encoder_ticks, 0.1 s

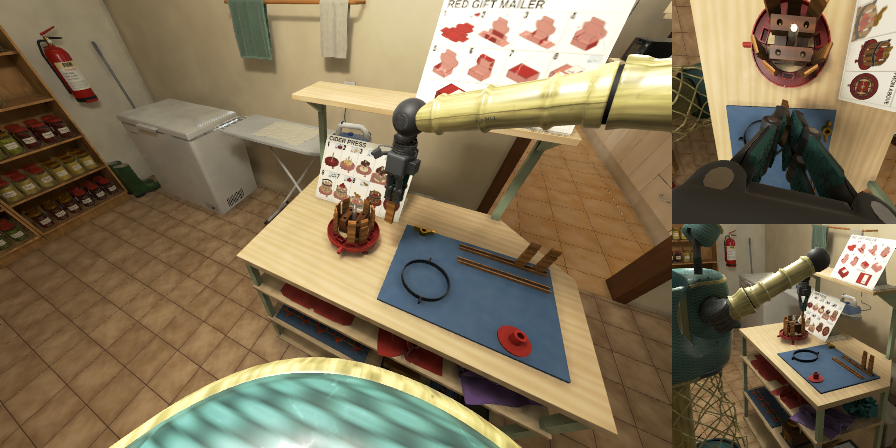R joints 120 17 61 95 120 71 -4, 738 56 273, -1 0 -100, 93 -36 -1, 7. Torso joints 710. Base. Camera 128 27 712, 68 25 -69, 34 -94 0
3417,2243,2737,3124,3410,2857,1998,7,710,0,0,2048

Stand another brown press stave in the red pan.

3426,2190,2749,3105,3430,2851,2049,0,710,0,0,2048
